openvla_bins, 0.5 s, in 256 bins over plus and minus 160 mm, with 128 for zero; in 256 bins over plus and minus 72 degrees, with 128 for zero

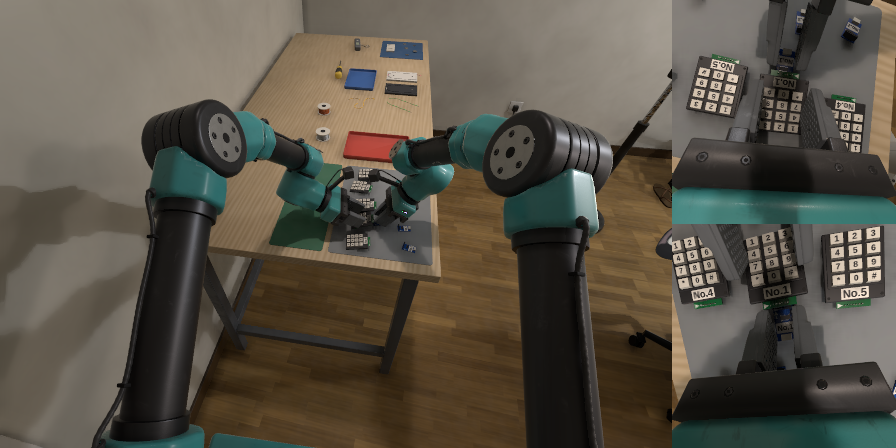R 127 -19 928, -53 55 64, 4 -74 67, 19. L 60 -25 922, 86 35 38, -1 75 -66, 39. Camera 1500, 0 -68 -74

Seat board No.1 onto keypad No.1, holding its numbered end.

127 127 127 128 131 126 1 133 137 135 128 128 129 4
